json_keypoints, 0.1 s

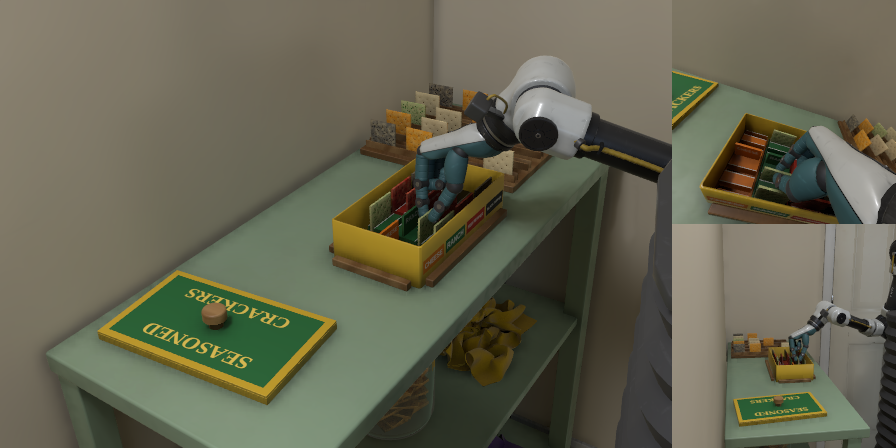R 420 -282 60, 18 27 -95, 90 -44 4, 0, tips 16 38 124, 17 53 126, 6 45 63, -10 43 56, -22 42 51. Base. Camera 186 629 589, 33 -80 -50, -93 -35 -5
{"arm": {"points": [398.6, -315.1, 173.0, 411.2, -278.0, 59.2, 429.1, -286.7, 60.1], "thumb": [15.6, 38.1, 124.3], "index": [16.8, 53.5, 125.8], "middle": [6.4, 45.0, 62.7], "ring": [-10.5, 42.5, 56.0], "little": [-22.0, 41.8, 51.1]}, "base": [0.0, 0.0, 0.000]}

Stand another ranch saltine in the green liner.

{"arm": {"points": [399.1, -313.0, 173.7, 411.5, -275.8, 59.9, 429.9, -284.7, 60.8], "thumb": [18.1, 50.1, 120.2], "index": [18.7, 42.3, 121.3], "middle": [6.4, 45.0, 62.5], "ring": [-10.7, 42.7, 55.6], "little": [-21.3, 41.0, 51.1]}, "base": [0.0, 0.1, 0.000]}
